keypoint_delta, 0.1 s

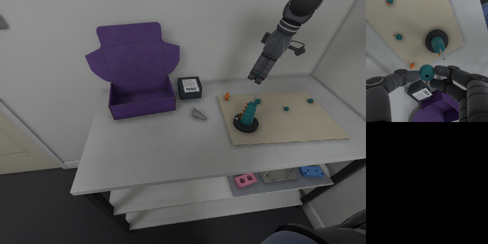R 285 360 586, -17 98 13, -52 3 -85, 23, tips 0 -26 159, 15 22 160, -15 16 160. Base. Camera 595, 0 73 69, 100 0 0

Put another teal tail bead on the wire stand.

R500500481488502479505500503t500505498i500495498m500495497 B500500500
